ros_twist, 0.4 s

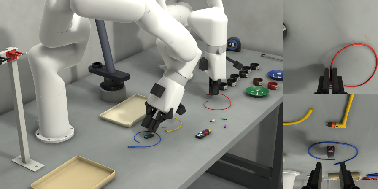R 314 -135 51, -13 -60 -79, 98 -20 0, 29. L 308 229 47, 0 0 -100, 81 -58 0, 4. Camera 1201 -1153 758, -61 67 -41, 74 67 -2

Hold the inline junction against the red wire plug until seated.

right_twist: {linear: {x: 0.000, y: 0.004, z: -0.025}, angular: {x: -0.07, y: 0.00, z: 0.01}}
right_gripper: {position: 0.029}
left_twist: {linear: {x: -0.017, y: 0.028, z: -0.020}, angular: {x: -0.01, y: 0.00, z: 1.21}}
left_gripper: {position: 0.000}
